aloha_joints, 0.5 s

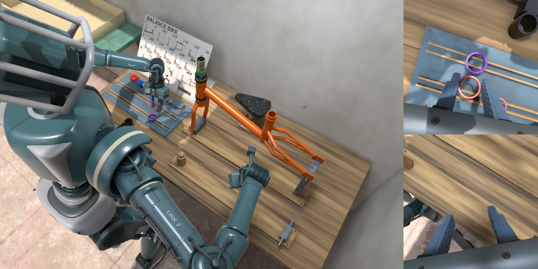R joints 88 107 -105 120 -85 57 -37, 317 -426 198, 26 26 -93, 71 -70 0, 54. L joints 66 26 -89 74 -94 83 -127, 452 124 71, -28 -6 -96, -10 99 -3, 34. Torso joints 399. Base. Camera -114 -582 1106, 45 35 -82, 61 -79 0
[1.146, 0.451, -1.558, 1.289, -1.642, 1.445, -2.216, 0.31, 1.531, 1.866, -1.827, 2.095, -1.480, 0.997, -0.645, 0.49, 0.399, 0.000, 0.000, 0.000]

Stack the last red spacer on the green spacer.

[1.213, 0.500, -1.465, 1.409, -1.518, 1.479, -1.864, 0.26, 1.529, 1.865, -1.831, 2.094, -1.483, 0.992, -0.645, 0.49, 0.400, 0.000, 0.000, 0.000]
